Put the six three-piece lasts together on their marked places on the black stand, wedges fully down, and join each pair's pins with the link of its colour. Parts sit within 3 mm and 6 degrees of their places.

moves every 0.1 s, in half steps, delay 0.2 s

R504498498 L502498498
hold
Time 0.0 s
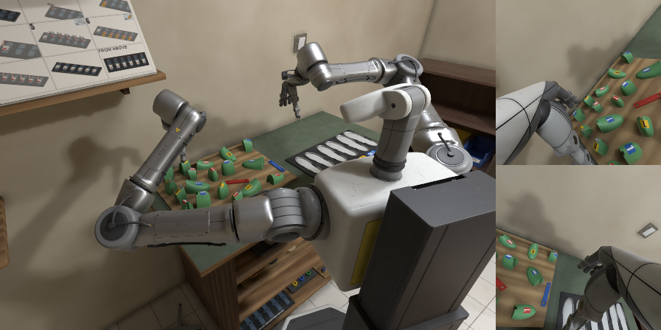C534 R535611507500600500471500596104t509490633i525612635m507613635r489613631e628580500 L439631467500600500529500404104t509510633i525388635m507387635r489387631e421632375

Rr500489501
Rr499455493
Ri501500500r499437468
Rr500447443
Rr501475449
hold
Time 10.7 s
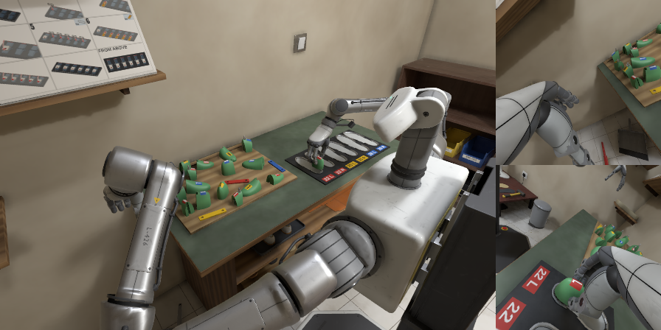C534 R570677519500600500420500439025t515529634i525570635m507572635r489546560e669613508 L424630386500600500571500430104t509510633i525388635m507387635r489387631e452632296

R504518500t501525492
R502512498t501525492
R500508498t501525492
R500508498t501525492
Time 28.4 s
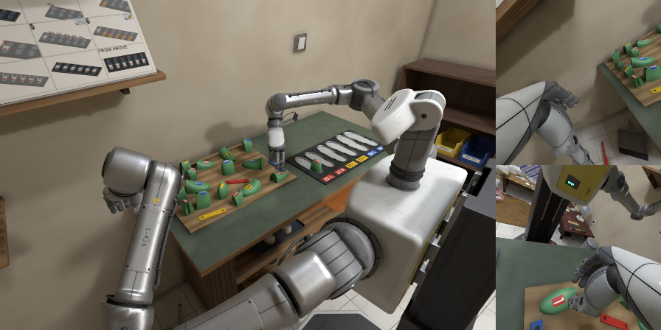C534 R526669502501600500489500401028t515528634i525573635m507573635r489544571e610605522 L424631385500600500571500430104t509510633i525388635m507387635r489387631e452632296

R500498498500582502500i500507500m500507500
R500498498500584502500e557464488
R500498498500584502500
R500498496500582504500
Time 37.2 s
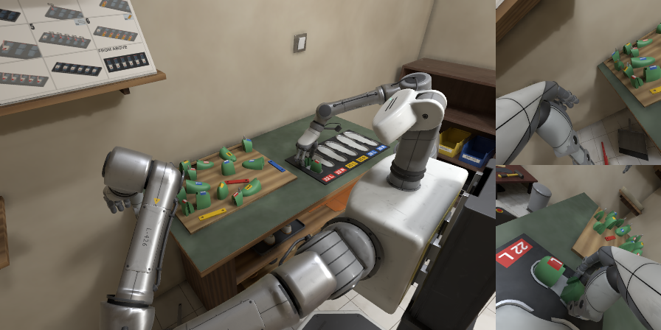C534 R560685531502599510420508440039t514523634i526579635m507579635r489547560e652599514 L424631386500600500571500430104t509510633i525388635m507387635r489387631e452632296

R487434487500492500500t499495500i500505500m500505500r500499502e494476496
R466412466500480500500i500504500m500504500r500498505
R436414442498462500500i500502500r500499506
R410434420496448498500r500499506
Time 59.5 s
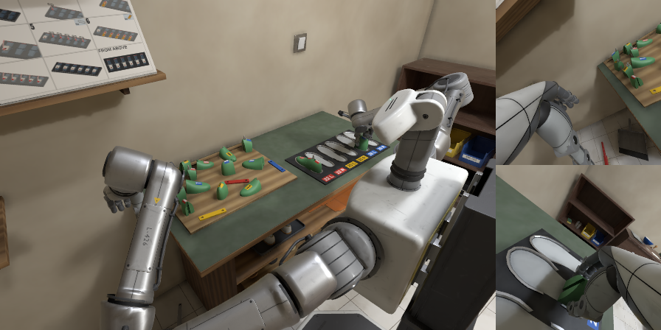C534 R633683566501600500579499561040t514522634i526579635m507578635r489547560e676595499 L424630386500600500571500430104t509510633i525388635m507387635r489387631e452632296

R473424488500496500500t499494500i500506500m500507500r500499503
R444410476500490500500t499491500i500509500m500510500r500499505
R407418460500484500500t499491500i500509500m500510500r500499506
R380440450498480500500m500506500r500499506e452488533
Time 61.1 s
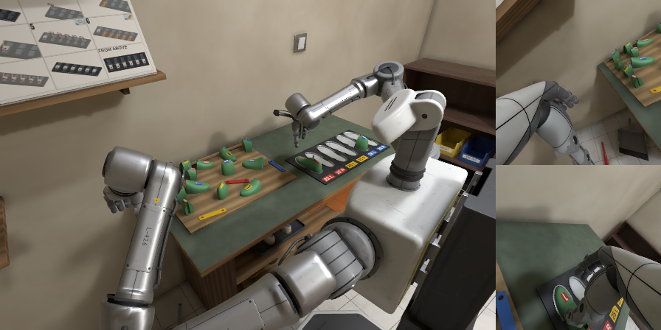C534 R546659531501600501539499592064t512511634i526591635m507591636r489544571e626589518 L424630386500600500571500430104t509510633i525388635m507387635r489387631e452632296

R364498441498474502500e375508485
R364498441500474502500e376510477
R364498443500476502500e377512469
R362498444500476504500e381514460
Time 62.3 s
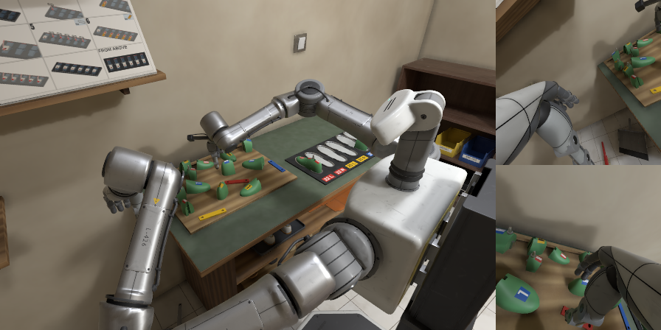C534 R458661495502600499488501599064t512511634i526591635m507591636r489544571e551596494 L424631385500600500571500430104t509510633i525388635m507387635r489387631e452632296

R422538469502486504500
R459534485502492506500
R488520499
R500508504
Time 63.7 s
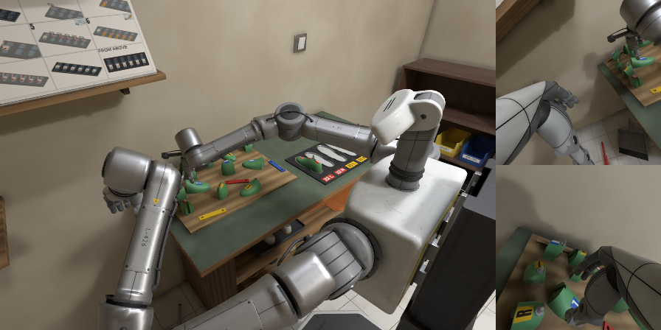C534 R436670486500600500475500597064t512511634i526591635m507591636r489544571e533609473 L424631385500600500571500430104t509510633i525388635m507387635r489387631e452632296

R506524500
R506548500
R504558500
R504550500
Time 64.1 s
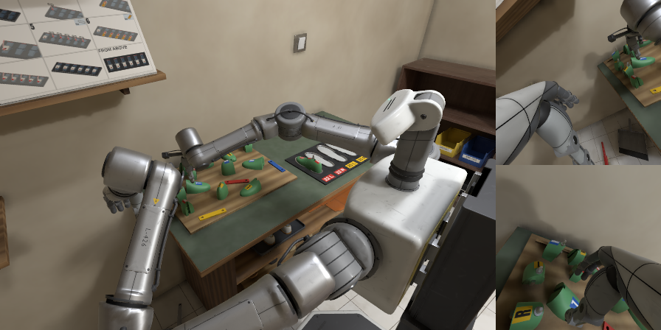C534 R437671486500600500475500597064t512511634i526591635m507591636r489544571e533609474 L424631385500600500571500430104t509510633i525388635m507387635r489387631e452632296

R504538498
R504528498e495516490
R504512500
hold
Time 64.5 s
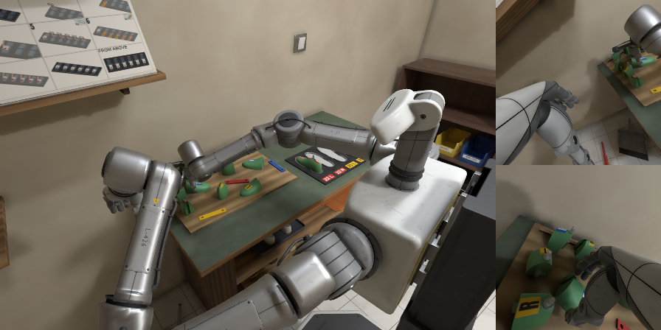C534 R437682486501600500475500597064t512511634i526591635m507591636r489544571e532616474 L424631386500600500571500430104t509510633i525388635m507387635r489387631e452632296

hold
hold
R502498500
hold
Rt501504500i500496500m500496500
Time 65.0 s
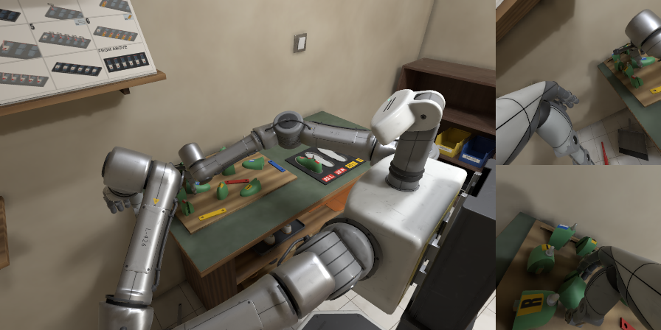C534 R437684486500600500475500597064t512511634i526591635m507591636r489544571e532616473 L424631385500600500571500430104t509510633i525388635m507387635r489387631e452632296

Rt501505500i500495500m500495500
Rt501505500i500495500m500495500
Rt501504500i500495500m500495500
Rt501504500i500495500m500495500
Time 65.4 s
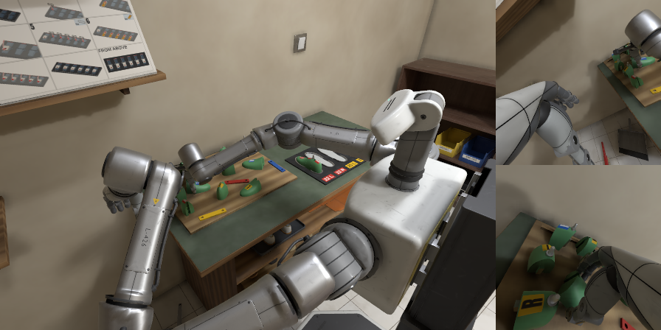C534 R437684486500600500475500597056t513514634i526587635m507587636r489544571e532617473 L424631385500600500571500430104t509510633i525388635m507387635r489387631e452632296

Rt500499500i500495500m500499500
Rt501511499i499496500m500495499r500500499
Rt502524496i499491499m500490497r500500497
Rt503534492i498487497m500485495
Rt502531492i499486497r500500497
R504488500t503532492i498483497m499483495r500500497
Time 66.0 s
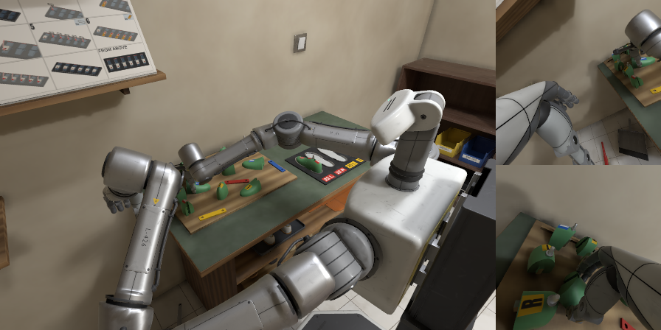C534 R437684486500600500475500597050t513517634i526583635m507583636r489544570e532617473 L424631385500600500571500430104t509510633i525388635m507387635r489387631e452632296

R506468502t503532492r500500497
R521440511500494500500t503532492r500500497
R550414523500486500500t503533492r500501497
R583412542500476500500t503533492i499484497r500501497e583424602
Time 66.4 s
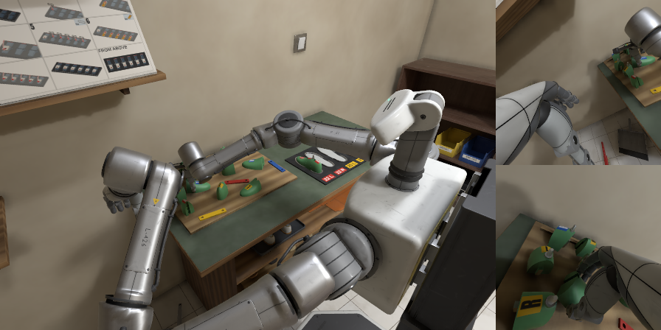C534 R437682486500600500475500597048t513518634i526583635m507582635r489544566e533615474 L424631386500600500571500430104t509510633i525388635m507387635r489387631e452632296

R612428556498468500500t503533492r500501497e615430620
R629452565498462498500t502533491e637450621
R635470569498460498500t502533491r500501498e648468610
R637482569498460498500t502533491e653480593
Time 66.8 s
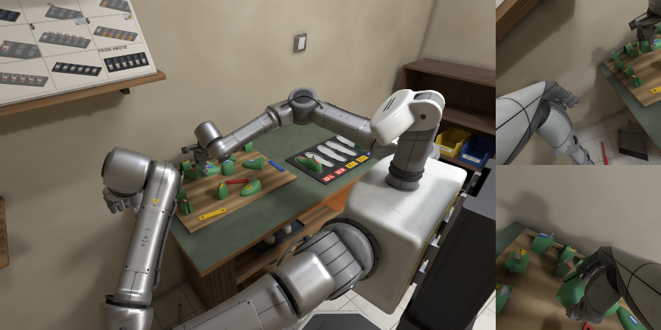C534 R452666494499600501460499592048t513518634i526582635m507582635r489545562e549601493 L424631385500600500571500429104t509510633i525388635m507387635r489387631e452632296

R639490568498460498500t502533492r500502499e662488579
R641494570498458498500t502533492e667494562
R639496570498458498500t502533492e670498546
R639500570498458498500t502533491e666500528
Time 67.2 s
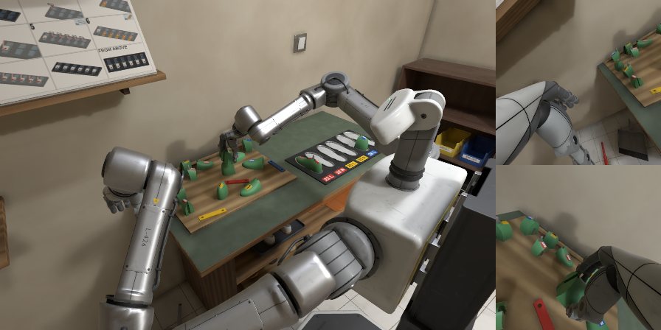C534 R479662508499600501436499577048t513518634i526582635m507582635r489546561e582595514 L424631386500600500571500429104t509510633i525388635m507387635r489387631e452632296

R639500568498458498500t502533491e661494511
R639500568498460498500t502533491m500485496e654490495
R639498568498460498500t502533491e645490484
R639498570500458498500t502533491e632488473
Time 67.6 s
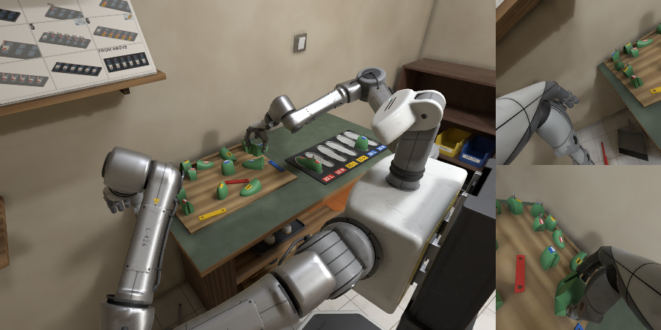C534 R507661522500600500416499554048t513518634i526582635m507582635r489547560e617594520 L424631386500600500571500429104t509510633i525388635m507387635r489387631e452632296

R639498570500458500500t502532492m499484496e616486466
R639500570498460500500t502532492
R637498571498460500500t502532491
R637498569500458498500t502533491
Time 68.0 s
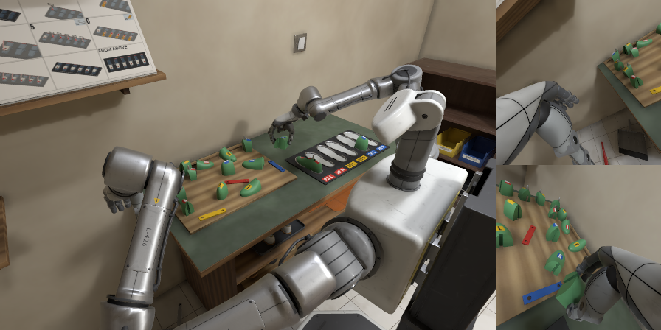C534 R535662536500600500404500527048t513518634i526582635m507582635r489547560e645592515 L424631386500600500571500429104t509510633i525388635m507387635r489387631e452632296

R635498569500458498500t502532491
R637496569500458498500t502532491
R637498569498458498500t502532491
R637500569498458498500t502532492e502508502
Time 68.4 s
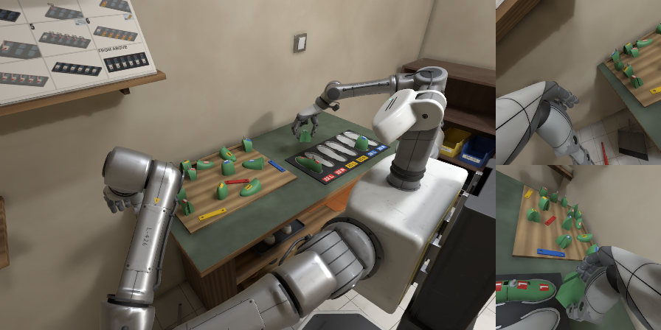C534 R563662551500600501400500498048t513518634i526582635m507582636r489547560e661593508 L424630386500600500571500430104t509510633i525388635m507387635r489387631e452632296

R635504569498460498500t502532492e487510511
R635512569500460498500t502533491i498482496m500482494e475518520
R635522567500460498500t502533491e462530531
R627536563500460498500t502533491m500482495e447540538
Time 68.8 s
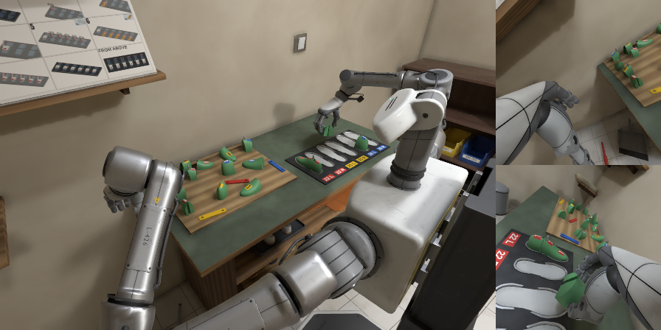C534 R591662565499600500405499469046t514520634i526582635m507582636r489547560e664594507 L424630386500600500571500430104t509510633i525388635m507387635r489387631e452632296

R614552556500464498500t502533491m499482495e431552545
R585560540500474496500t502534491
R550556523500486496500t502534491
R521540507t502534491
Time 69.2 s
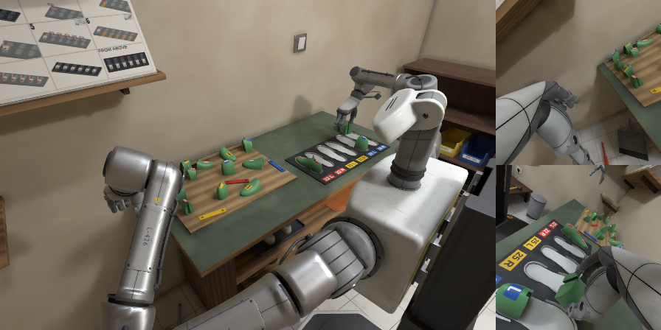C534 R617669578498600500417499445045t513519634i526581635m507581636r489547560e655602514 L424630386500600500571500430104t509510633i525388635m507387635r489387631e452632296

Rt502534491
R504500496502498498500t502534491
R502496498t502534491
Rt502534491
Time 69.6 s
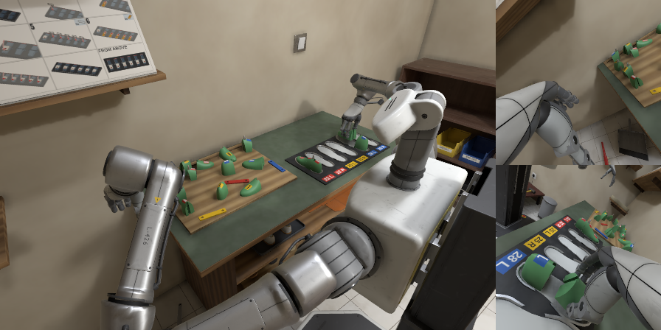C534 R623678581500600499420499440045t513519634i526581635m507581636r489547560e649609517 L424630386500600500571500429104t509510633i525388635m507387635r489387631e452632296

R500498498t502534491
Rt502534491
Rt502534491
R500498496506502498500t502534491
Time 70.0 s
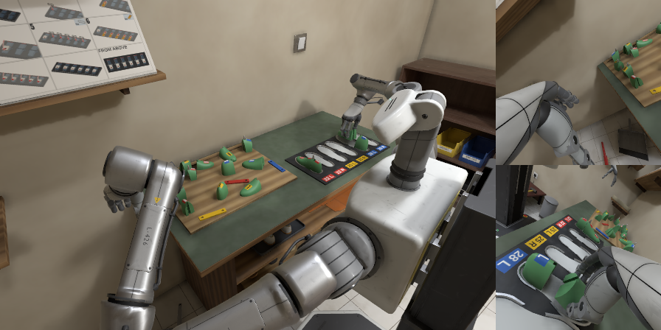C534 R624678581500600500421500439045t513519634i526581635m507581636r489547560e649609517 L424630386500600500571500430104t509510633i525388635m507387635r489387631e452632296

R498502494512504495500t502534491
R497506492516504495500t502534491
R497508492514504497500t502534491
R498512494510502499500t502534491
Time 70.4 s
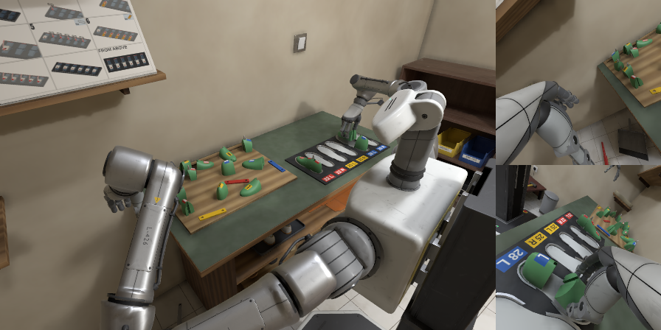C534 R623679581503600505420505440045t513519634i526581635m507581636r489547560e653607516 L424630386500600500571500430104t509510633i525388635m507387635r489387631e452632296

R500514496504502500500t502534491
R502514498t502534491
R500510498t502534491
R500508498t502534491
